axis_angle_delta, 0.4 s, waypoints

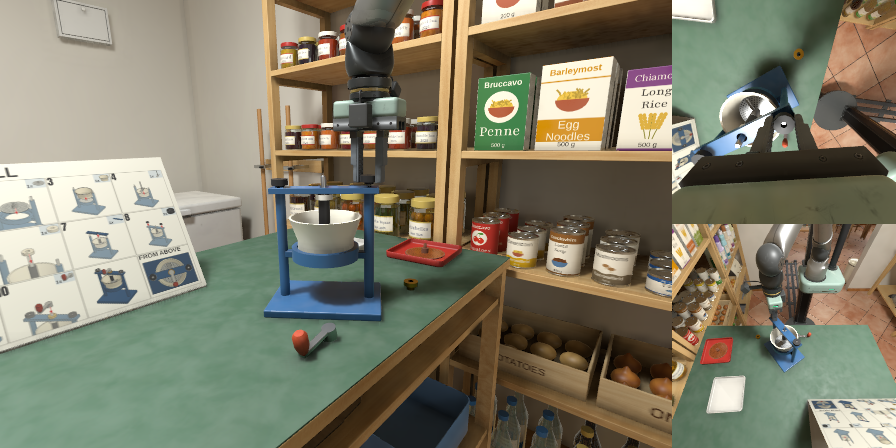R 530 -285 234, 0 0 -100, -98 -22 0, 29. Base. Camera 166 212 292, 65 -73 -22, -75 -66 -2

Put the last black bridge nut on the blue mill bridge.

position: 0.0 0.0 -0.2; rotation: 0.00 0.00 -1.00 50.0; gripper: 0.0
base: 0.0 0.0 0.0
